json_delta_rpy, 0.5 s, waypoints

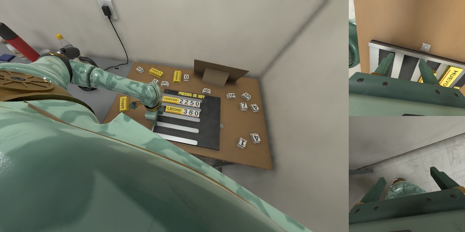R 55 -313 562, -3 -39 -92, -96 -23 13, 110. L 285 261 850, 0 -1 -100, 93 37 0, 63. Base. Head 32 63. Camera 100 34 1415, 39 24 -89, 53 -85 0

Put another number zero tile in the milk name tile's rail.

{"left": {"position": {"x": -106.4, "y": 118.4, "z": -6.1}, "rotation": {"roll": 0.1, "pitch": 0.5, "yaw": 1.5}}, "base": {"forward": -0.1, "left": 0.0, "turn_left": 0.0}}
